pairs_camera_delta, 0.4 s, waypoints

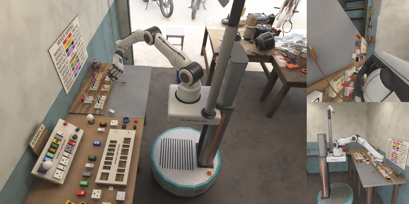R -349 -185 1628, -68 72 14, 50 59 -64, 0, tips 25 54 154, 26 78 156, 9 64 89, -14 61 79, -32 60 72. Base. Camera 1132, 0 -71 -71

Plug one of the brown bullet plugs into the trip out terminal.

position x=-53 y=+32 z=+18 rotation rx=+1.6 ry=-1.4 rz=+0.3 thumb thumb_x=+2 thumb_y=+14 thumb_z=-8 index index_x=+3 index_y=-14 index_z=-8 middle middle_x=+0 middle_y=-1 middle_z=+1 ring ring_x=+0 ring_y=+0 ring_z=+0 little little_x=+1 little_y=+0 little_z=+0 | base forward=+0 left=+1 turn_left=+0.0
